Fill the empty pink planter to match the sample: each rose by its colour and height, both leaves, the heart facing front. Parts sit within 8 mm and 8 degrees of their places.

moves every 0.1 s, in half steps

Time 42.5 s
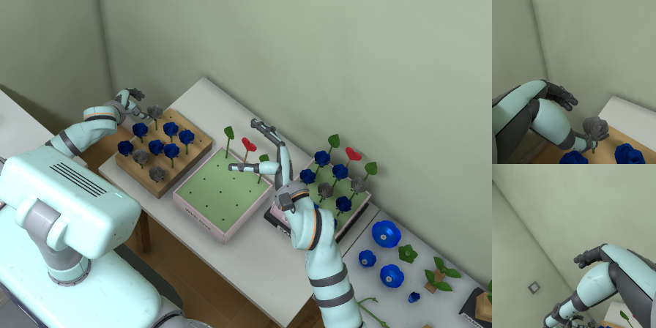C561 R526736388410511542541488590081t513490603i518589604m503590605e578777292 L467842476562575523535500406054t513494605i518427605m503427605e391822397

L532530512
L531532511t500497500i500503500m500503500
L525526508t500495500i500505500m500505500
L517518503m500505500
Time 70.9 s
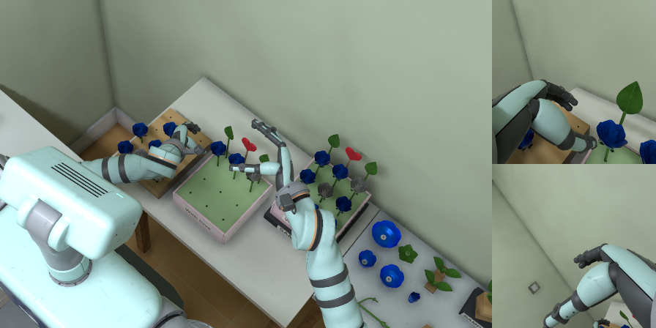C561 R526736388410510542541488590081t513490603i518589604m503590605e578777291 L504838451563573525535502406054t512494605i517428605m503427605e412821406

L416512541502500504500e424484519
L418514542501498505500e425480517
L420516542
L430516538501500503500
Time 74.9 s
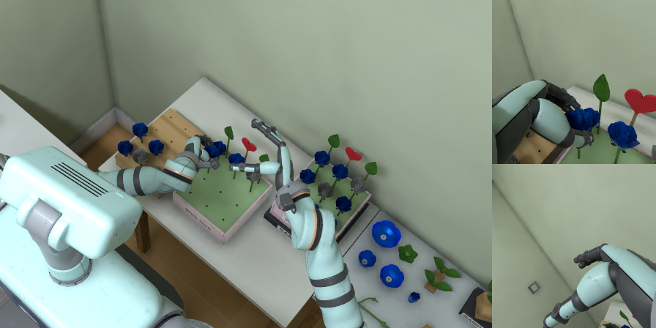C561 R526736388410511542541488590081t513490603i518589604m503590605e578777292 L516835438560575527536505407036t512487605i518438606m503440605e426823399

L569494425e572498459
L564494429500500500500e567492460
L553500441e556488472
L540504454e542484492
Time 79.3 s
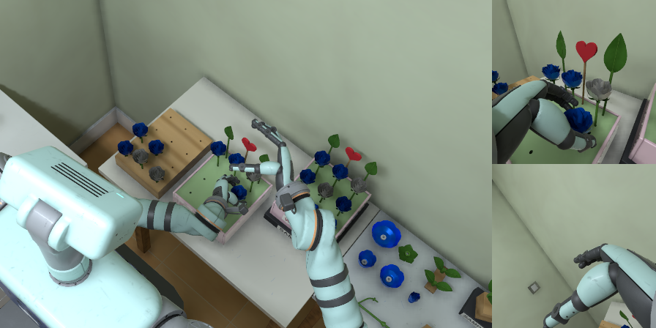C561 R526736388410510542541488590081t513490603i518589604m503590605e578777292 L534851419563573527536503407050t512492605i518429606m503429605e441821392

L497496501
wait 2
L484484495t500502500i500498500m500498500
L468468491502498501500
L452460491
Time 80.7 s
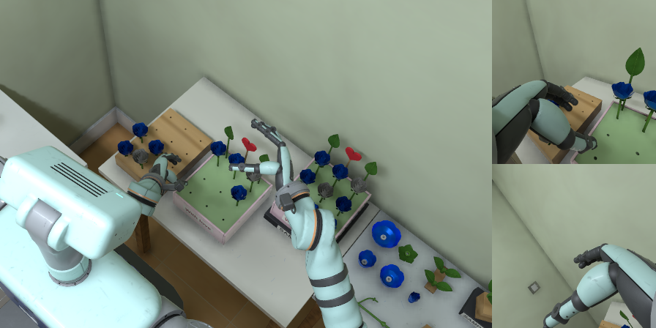C561 R526736388410510542541488591081t513490603i518589604m503590605e578777292 L491842429561575526536504407054t512494605i518427606m503428605e401827391

L400500537500500504500e405472516
L402500538e405462516
L402498538501500503500e405454516
L411500534e415450515
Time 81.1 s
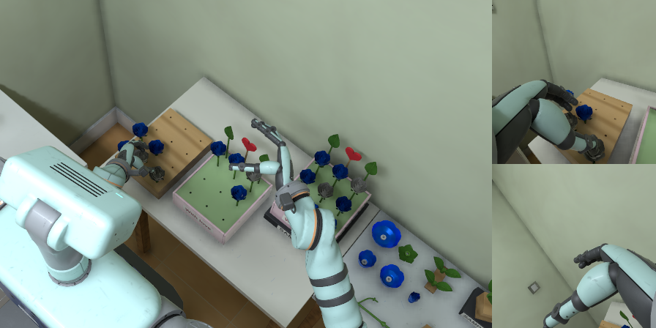C561 R526736388410510542541488590081t513490603i518589604m503590605e578777292 L470843437559577526535504406054t512494605i518427606m503428605e379819394

L426504529501498503500e431454511
L452510523
L478514517499500502500
L492508509
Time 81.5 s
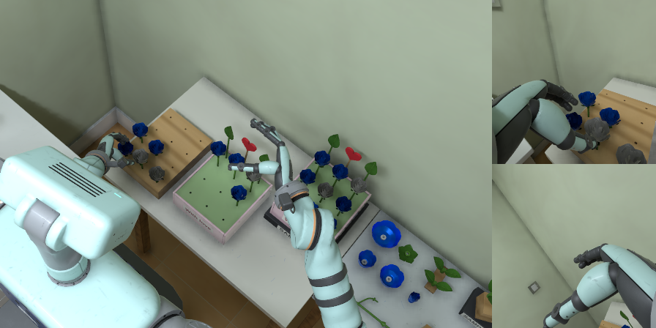C561 R526736388410511542541488590081t513490603i518589604m503590605e578777292 L458845443558577526535504407054t512494605i518427606m503428605e368811397

hold
L500498500
hold
L501500498
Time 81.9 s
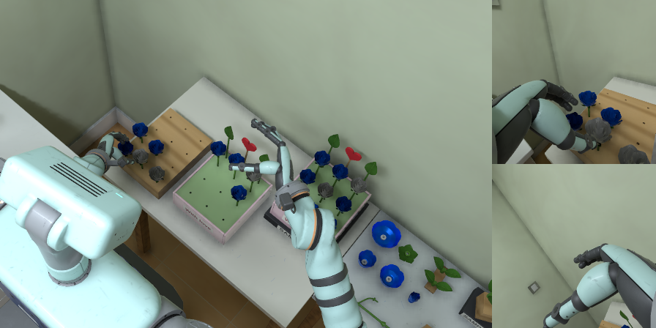C561 R526736388410511542541488590081t513490603i518589604m503590605e578777292 L458846443558578525535504407054t512494605i518427606m503428605e368811397

L511510502
L519522507
L525532508
L529534510t500499500i500502500m500503500
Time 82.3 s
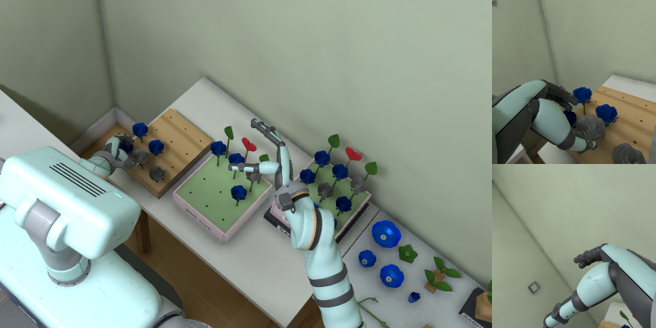C561 R526736388410511542541488590081t513490603i518589604m503590605e578777292 L462851445558578526535505407054t512494605i518427606m503428605e373814397

L523526509t500496500i500504500m500505500e526510511
L515518506m500505500e517504510
L505508503t500496500i500504500m500505500
Lt500496500i500504500m500505500
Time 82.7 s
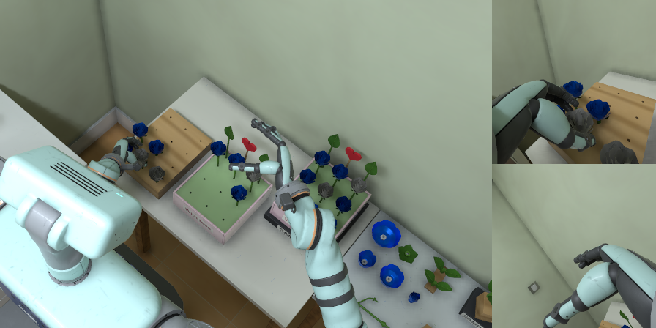C561 R526736388410511542541488590081t513490603i518589604m503590605e578777292 L466856447558578526535505407046t513491605i518431606m503433605e377816399

Li500505500m500505500
Lt500496500i500505500m500505500
Lt500501500i500506500m500505500
Li500506500m500505500
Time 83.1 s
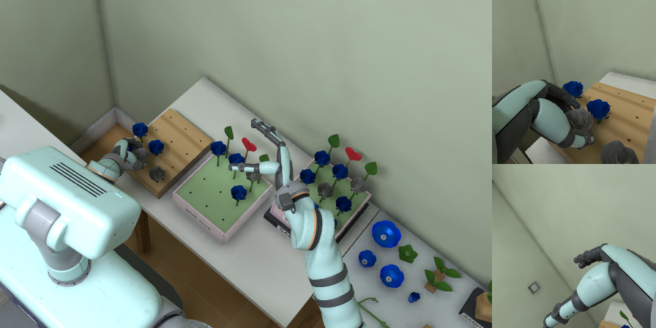C561 R526736388410511542541488590081t513490603i518589604m503590605e578777292 L466856447558578526535505407038t513488605i518437606m503439605e377816399

Li500501500m500505500
Lm500505500
L499494497t500497500i500503500m501500500
L499480497t500495499i500505499m500500499
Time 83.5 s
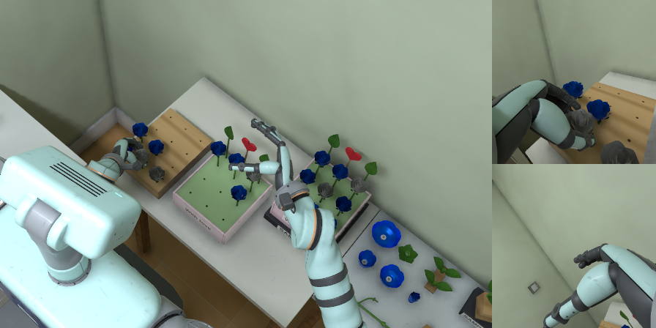C561 R526736388410511542541488590081t513490603i518589604m503590605e578777292 L466855447558578526535505407037t512491605i518439606m503442606e377816399

L498462496
L498442499t501497500e495494509
L503428499i500502500m500501500e502494513
L519434499e522506510
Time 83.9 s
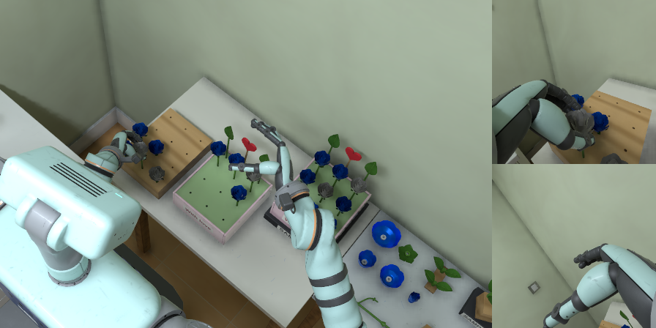C561 R526736388410511542541488590081t513490603i518589604m503590605e578777292 L466844447558578525535505407036t513490605i518441605m503442605e376815400

L542448499e547520511
L573468501t500498500e580530514
L598482499e605532515
L609488496e614524511
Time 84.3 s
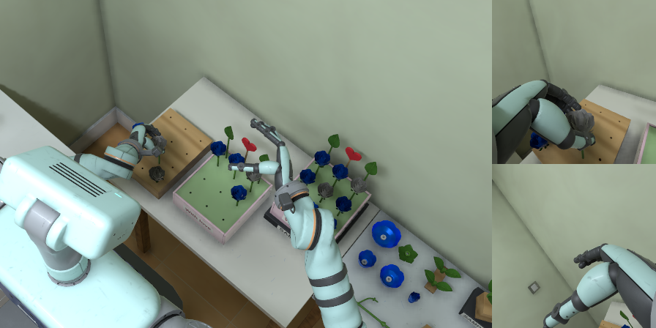C561 R526736388410511542541488590081t513490603i518589604m503590605e578777292 L481837447557578525535504407036t513490605i518441606m503442605e393820403

L608490489e613516505
L605490475e608510498
L598492462e602506488
L590492448e593504475
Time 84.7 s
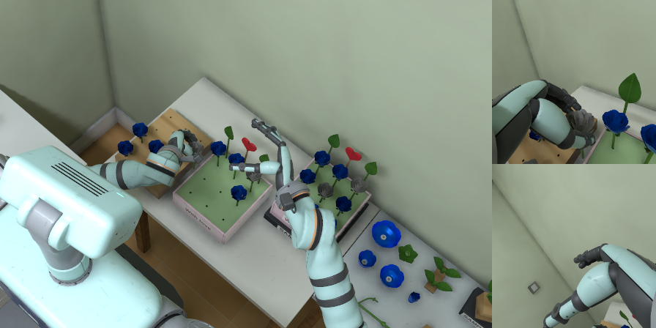C561 R526736388410511542541488590081t513490603i518589604m503590605e578777292 L505836442557578526535505407036t513490605i518441606m503442605e417823402

L581494436e584502468
L565498440e566500469
L548502454e548498477
L525514473
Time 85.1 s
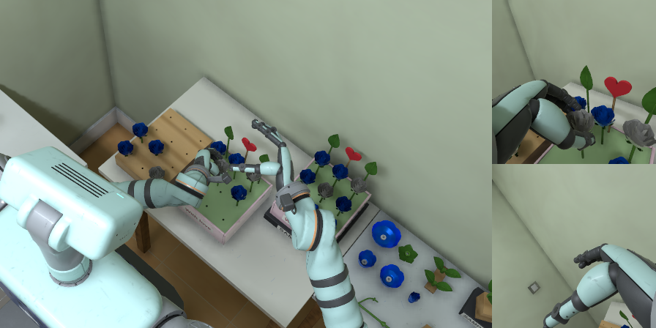C561 R526736388410510542541488590081t513490603i518589604m503590605e578777292 L521836430557578526536505407035t513490605i518441606m503442605e432823395

L506526490
L498518499
hold
hold
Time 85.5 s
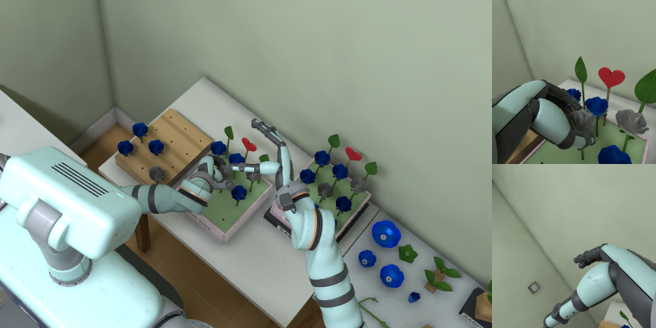C561 R526736388410511542541488590081t513490603i518589604m503590605e578777292 L522840429558578526535505407035t513490605i518441606m503442605e433823395

hold
L496498500
L496500500
L496504502
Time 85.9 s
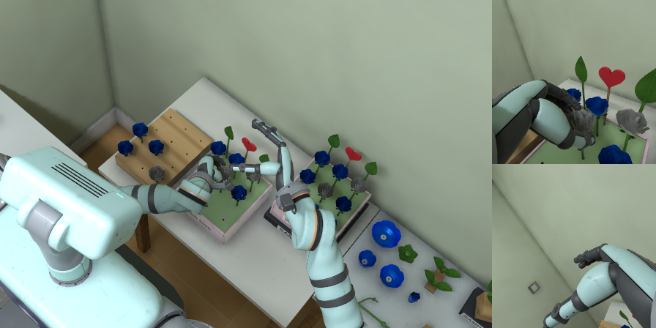C561 R526736388410510542541488590081t513490603i518589604m503590605e578777292 L522840429558578526535505407035t513490605i518441606m503442605e432823395

L496506502
L496506502
L497504501
hold
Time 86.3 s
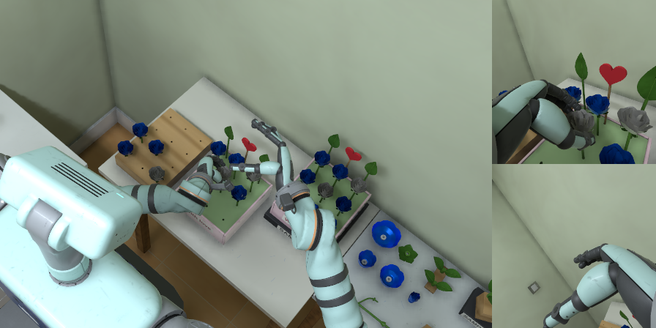C561 R526736388410510542541488590081t513490603i518589604m503590605e578777292 L522842429558578526535505407035t513490605i518441606m503442605e432823395

L498498499
hold
hold
L496508500
L496518500
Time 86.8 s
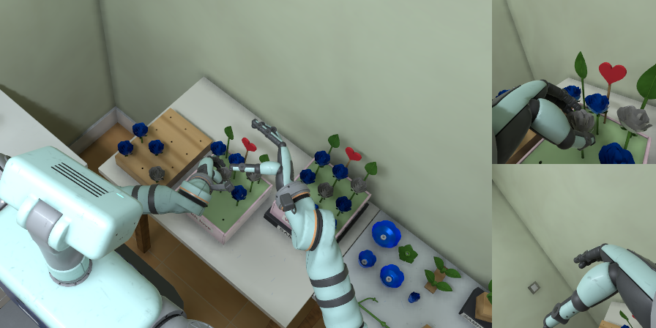C561 R526736388410510542541488590081t513490603i518589604m503590605e578777292 L522843429558578526535505407035t513490605i518441606m503442605e432824395

L497524501
L498526499t499498500e498498508
L497522498e498496508
L497518498
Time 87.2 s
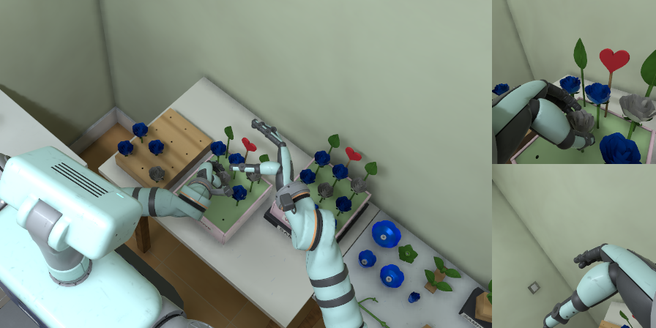C561 R526736388410510542541488590081t513490603i518589604m503590605e578777291 L522849429558578526535505407035t512489605i518441606m503442605e431823396

L497512501
L497506501
L498500499t500499500i500501500
Lt500501500i500499500m500499500
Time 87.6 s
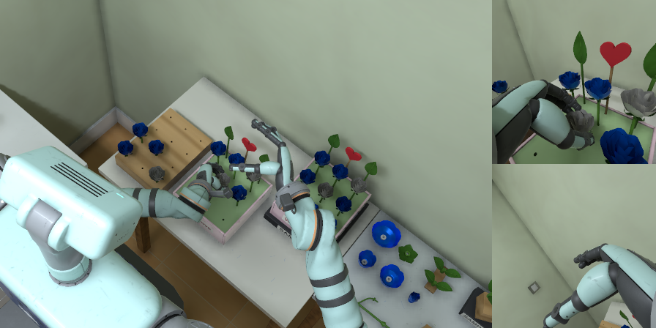C561 R526736388410510542541488590081t513490603i518589604m503590605e578777291 L522851429558578526535505407035t512489605i518441606m503442605e431823396

Lt500502500i500498500m500498500
Lt500503500i500497500m500497500
Lt500503500i500497500m500497500
Lt500505500i500492500m500491500
Lt501504500i500491500m500490500
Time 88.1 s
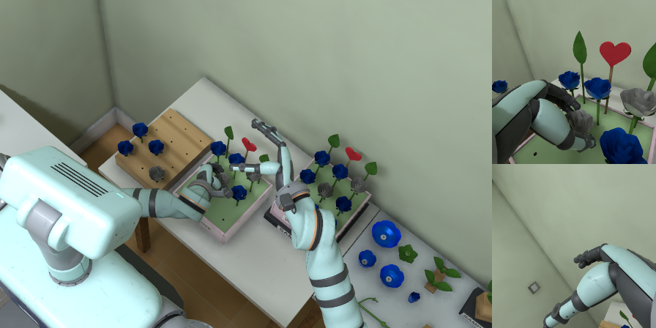C561 R526736388410510542541488590081t513490603i518589604m503590605e578777291 L522851429558578526535505407043t512493605i518436606m503437605e431823396

Lt501501500
Lt501498500
hold
hold
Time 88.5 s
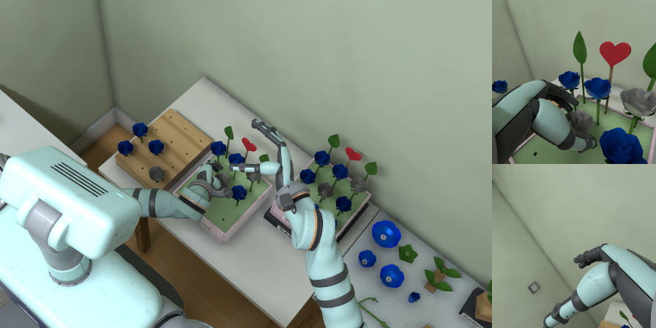C561 R526736388410510542541488590081t513490603i518589604m503590605e578777291 L522851429558578526535505407051t513493605i518429606m503430605e431823396

L485484494503500499500t500501500i500498500m500498500
L474468489
L460460493m500498500
L447460499
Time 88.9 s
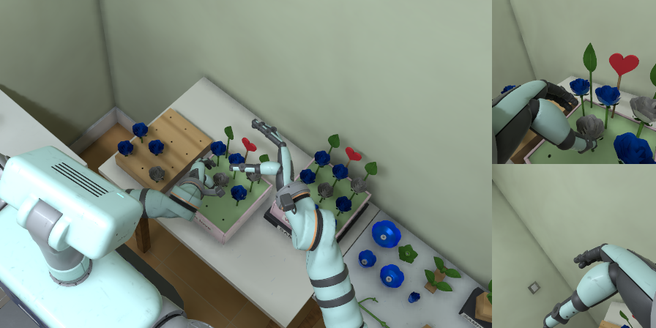C561 R526736388410510542541488590081t513490603i518589604m503590605e578777291 L515845428558577526535505407053t513494605i518428606m503428605e426825394

L429472519
L415484539e424508504
L410494552e416500514
L410500556501500498500e412488525
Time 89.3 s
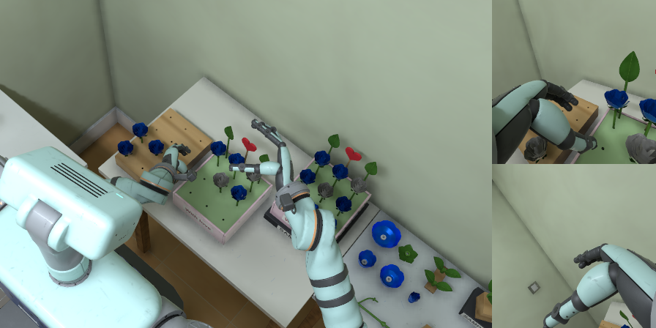C561 R526736388410510542541488590081t513490603i518589604m503590605e578777292 L497842436558577526535505406054t513494605i518428606m503427605e410826395

L411500554e410480528
L411500554e411472527
L411500554e412466525
L411498554e413458523
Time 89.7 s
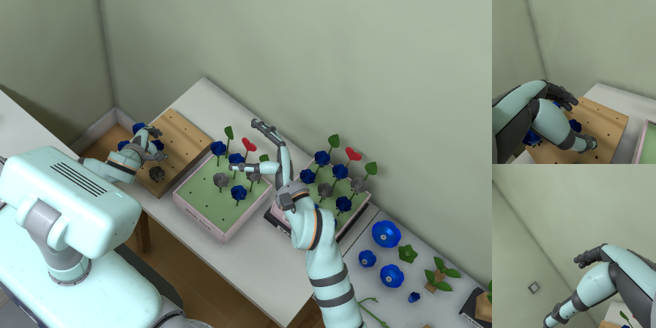C561 R526736388410511542541488590081t513490603i518589604m503590605e578777292 L478842449559577526535505406054t513494605i518428606m503427605e390820401

L412500553e416452521
L414500552e420448518
L421502549e432448514
L435504543e447456511
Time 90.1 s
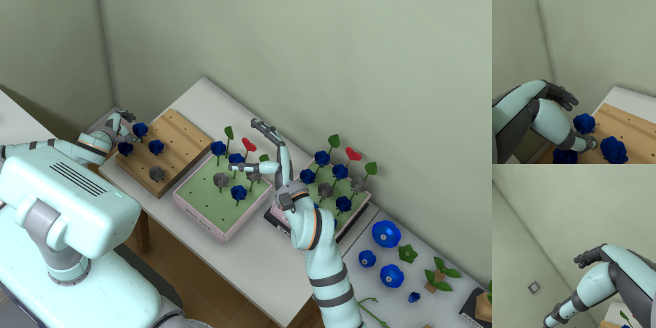C561 R526736388410511542541488590081t513490603i518589604m503590605e578777292 L460843460559577526535505406054t513494605i518428606m503427605e372809405

L460510532500500500500
L482516522
L494508510
L499500502
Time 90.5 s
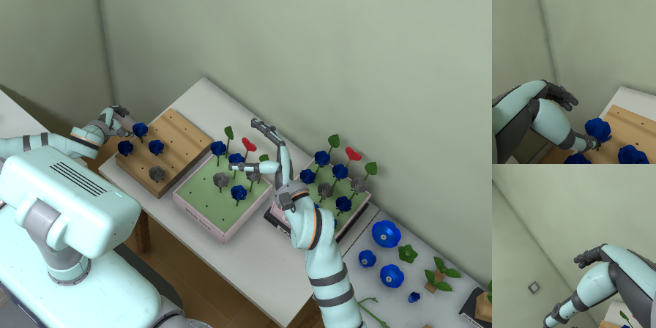C561 R526736388410511542541488590081t513490603i518589604m503590605e578777292 L456846465559577526535505406054t513494605i518428606m503427605e369805407

hold
hold
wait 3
L502496497
hold
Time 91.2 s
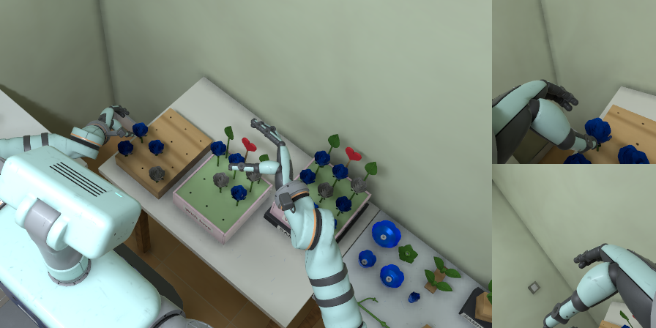C561 R526736388410511542541488590081t513490603i518589604m503590605e578777292 L456846464559577526535505406054t513494605i518428606m503427605e369805407

hold
hold
L510512503
L520526509
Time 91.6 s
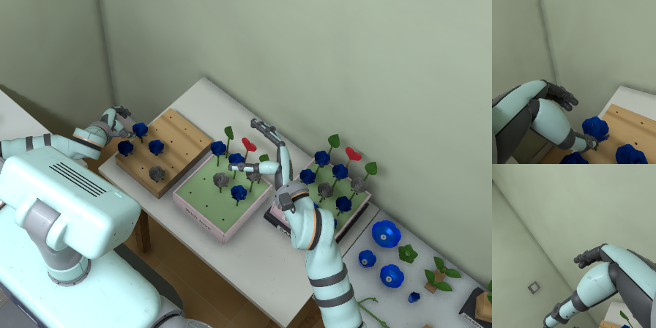C561 R526736388410511542541488590081t513490603i518589604m503590605e578777292 L458848465559577526535505406054t513494605i518428606m503427605e370806407

L526532511
L527532509t500498500i500501500m500503500e531516506
L521526508t500496500i500503500m500505500e525512508
L516518505499500497500m500505500e519510504
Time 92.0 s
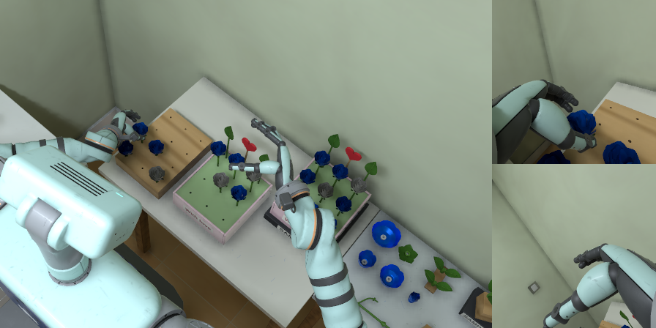C561 R526736388410511542541488590081t513490603i518589604m503590605e578777292 L463855468559576526535505406049t513492605i518429606m503431605e377810408

L508508502t500496500i500504500m500505500
L501500498500500500500t500496500i500504500m500505500
Lt500496500i500504500m500505500
Lt500496500i500505500m500505500
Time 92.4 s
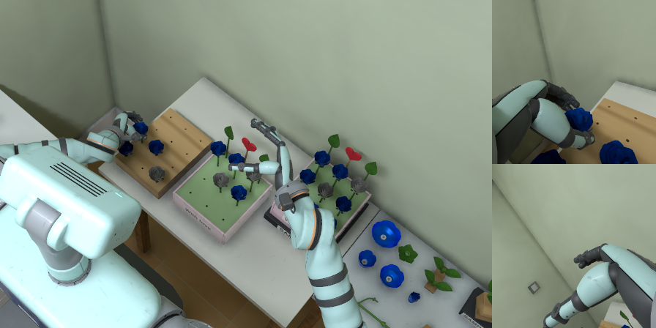C561 R526736388410511542541488590081t513490603i518589604m503590605e578777292 L464856468559576526535505406040t513488605i518434606m503437605e378811408

Lt500501500i500506500m500505500
Li500506500m500505500
Lt500499500i500502500m501500500
Lt501493499i499502499m500499500
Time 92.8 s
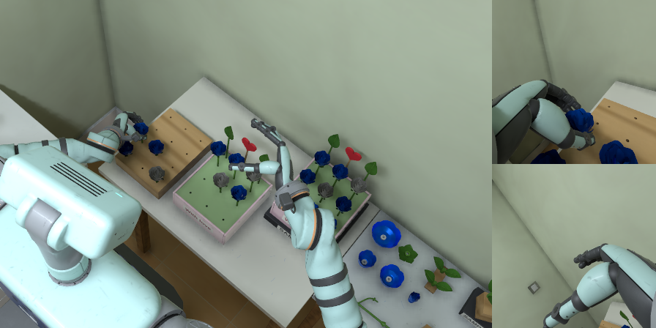C561 R526736388410511542541488590081t513490603i518589604m503590605e578777292 L464856468559576526535505406037t512489605i518438606m504440605e378811408

L498494499t501494499
L498478499m500501499
L497458498t500497500m500501500
L497440498i500503500
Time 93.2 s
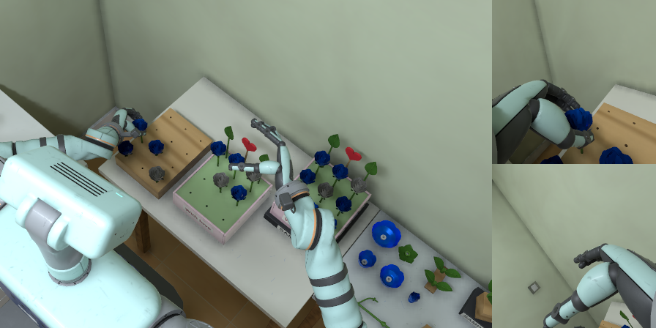C561 R526736388410511542541488590081t513490603i518589604m503590605e578777292 L464850468559576526535505406036t513487604i517438605m503439605e377810409

L498426499t500498500e492480518
L507416495e499482522
L520412486i500502500e514492520
L541426473e539512513
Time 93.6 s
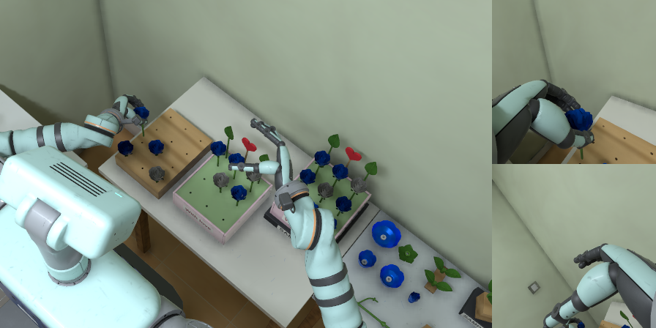C561 R526736388410511542541488590081t513490603i518589604m503590605e578777292 L467832466559576526535505406036t513487604i517438606m503440605e377807412

L563446460e564530505
L578472448500500500500t499498500e583542497
L587494442e592544489
L590508441e594540481
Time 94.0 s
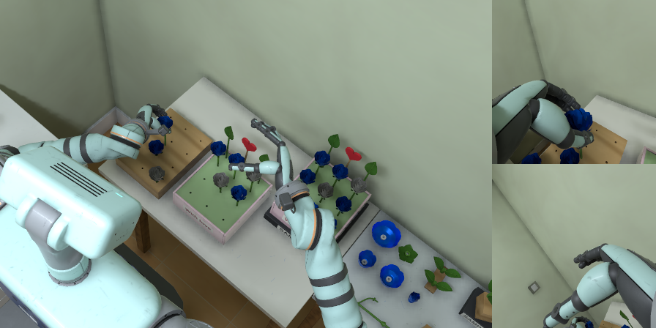C561 R526736388410511542541488590081t513490603i518589604m503590605e578777292 L485828455559577526535505406035t512487604i517438606m503440605e394815412

L587516442500500500500e592532477
L584518443e588526475
L583520444e584518475
L572520452e570510478
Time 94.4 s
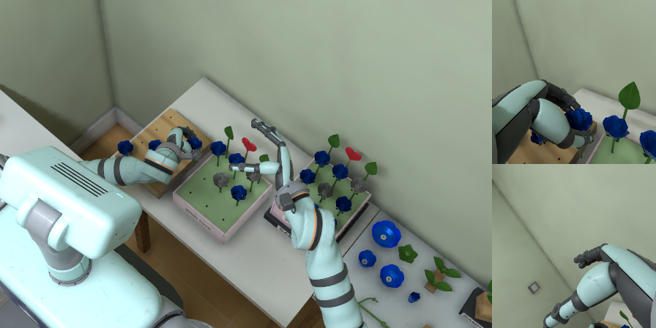C561 R526736388410511542541488590081t513490603i518589604m503590605e578777292 L504833442559577526535505407035t512487604i517438606m503440605e413821406

L554520462e553510473
L529526478e529512470
L509528492
L498518499
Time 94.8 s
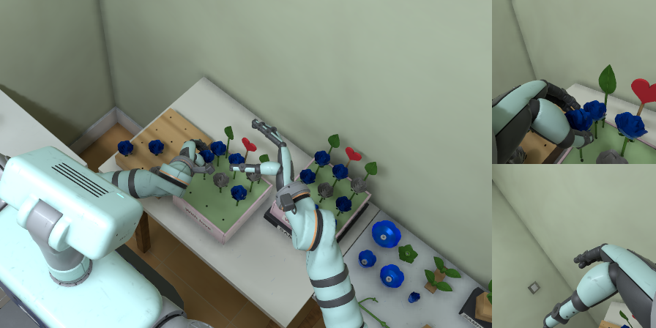C561 R526736388410510542541488590081t513490603i518589604m503590605e578777291 L511839438559577526535505407035t512487604i517438606m503440605e421823401

hold
hold
hold
hold
Lt501499500
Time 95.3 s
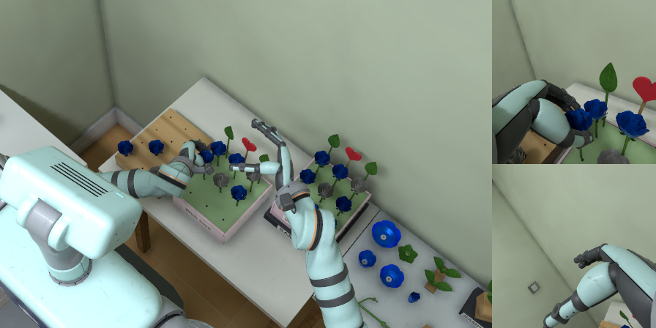C561 R526736388410510542541488590081t513490603i518589604m503590605e578777291 L510839438559577526535505406035t512487604i517438606m503440605e420823401

L496498500500498500500
hold
hold
hold
L501498498
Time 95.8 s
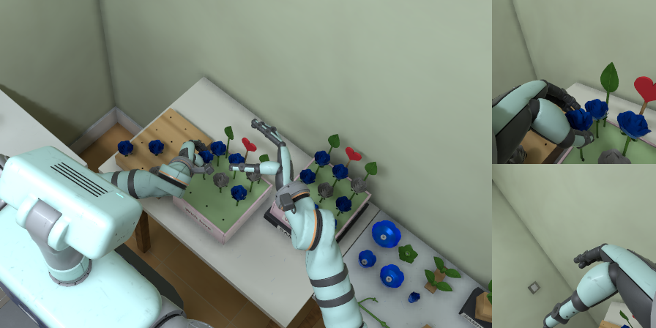C561 R526736388410510542541488590081t513490603i518589604m503590605e578777291 L510839439559577526536505407035t512487605i517438606m503440605e420823401

L504500498
L501502498
L497504501
L496504502
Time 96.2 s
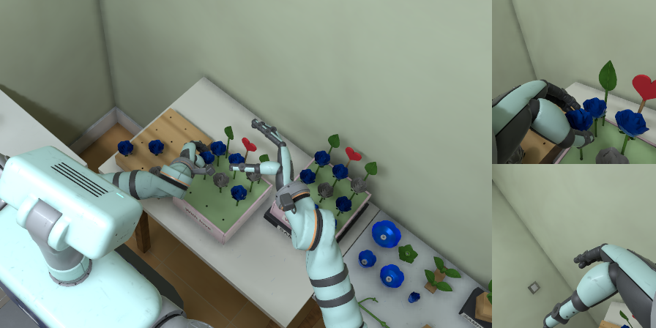C561 R526736388410510542541488590081t513490603i518589604m503590605e578777291 L511840438559577526536505407035t512487605i517438606m503440605e421823401

L496504502
L497504501
L498504499
hold
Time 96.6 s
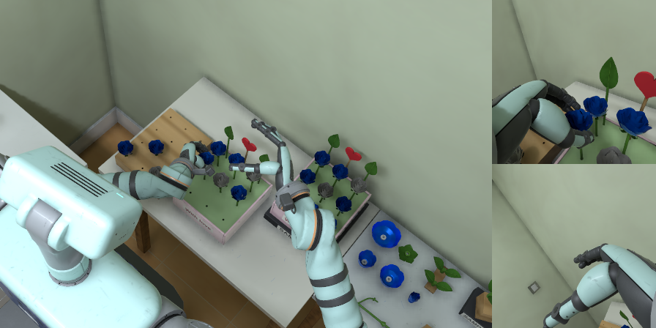C561 R526736388410510542541488590081t513490603i518589604m503590605e578777291 L511842439559577526536505407035t512487605i517438606m503440605e420823401

hold
hold
L497508498
L497520498501500498500e493504492
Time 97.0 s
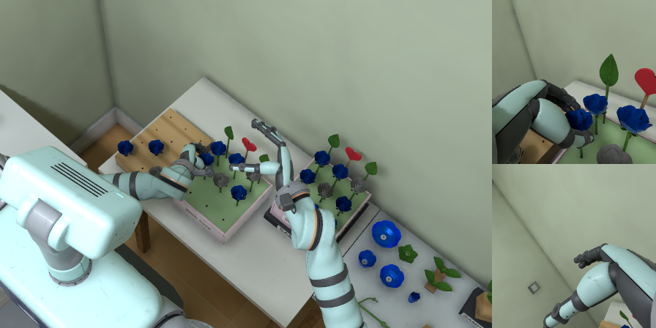C561 R526736388410510542541488590081t513490603i518589604m503590605e578777291 L511844439559576526536505407035t512487605i517438606m503440605e420823401

L496526500e493508484
L497526498501500498500e494506487
L497522498
L497516498
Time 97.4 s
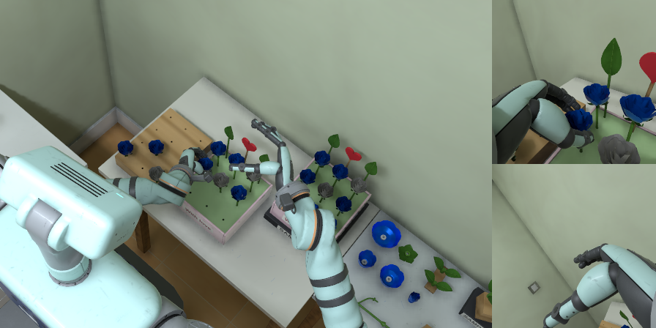C561 R526736388410510542541488590081t513490603i518589604m503590605e578777291 L510849439559576527536505407035t512487605i517438606m503440605e419825398

L498512499
L497506501t500499500
Li500501500
L498498499t500501500i500499500m500499500
Lt500502500i500498500m500498500
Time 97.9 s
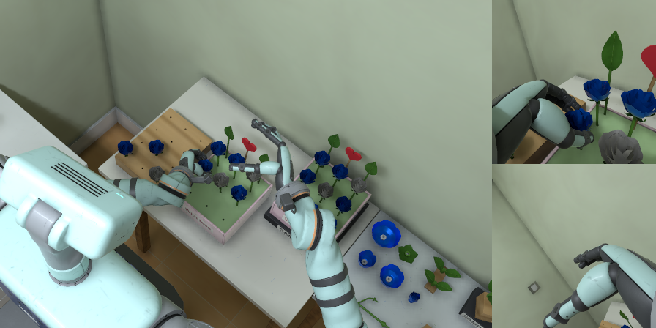C561 R526736388410510542541488590081t513490603i518589604m503590605e578777291 L510851438559576527536505407037t512488605i518437606m503439605e419825398

Lt500503500i500497500m500497500
Lt500503500i500497500m500497500
Lt500506500i500492500m500491500
Lt500504500
Lt500501500i500496500
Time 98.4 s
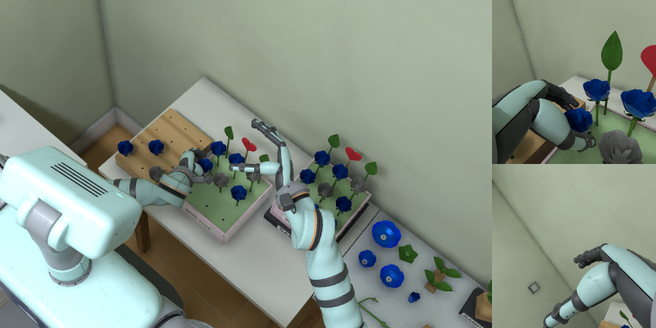C561 R526736388410510542541488590081t513490603i518589604m503590605e578777291 L510851438559576527536505407049t512493605i518430606m503431606e419825398

hold
hold
hold
hold
L485484494t500502500i500498500m500498500
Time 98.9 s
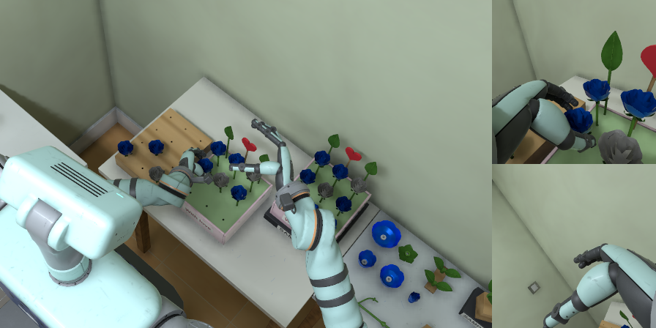C561 R526736388410510542541488590081t513490603i518589604m503590605e578777291 L510851438559576527536505407050t512492605i518429606m503429605e419825398

L471468490499502497500
L457462491
L441464494502500501500e451504497
L421478505e429498503
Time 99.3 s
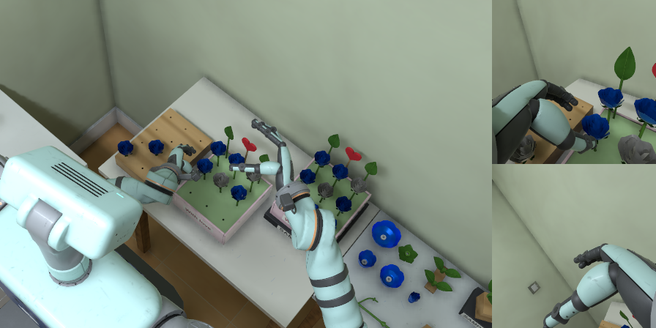C561 R526736388410510542541488591081t513490603i518589604m503590605e578777291 L502844437560575526535505406053t512494605i518428606m503427605e410826396

L405496516504500500500e406488506
L398506524505500499500e396476509
L397512526505500499500e394468510
L399514527504500500500e401468496
